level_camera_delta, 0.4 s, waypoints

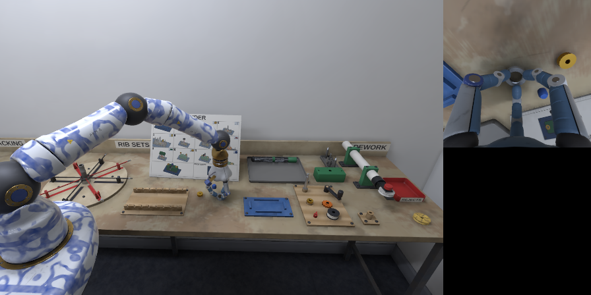R -10 663 797, -1 100 0, -50 0 86, 26, tips 0 -22 144, 17 10 145, -19 10 144. Base. Camera 681, 0 49 87, 100 1 0

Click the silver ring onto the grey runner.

R492450501500500500485t500511495i485491492m514492492 B500500500
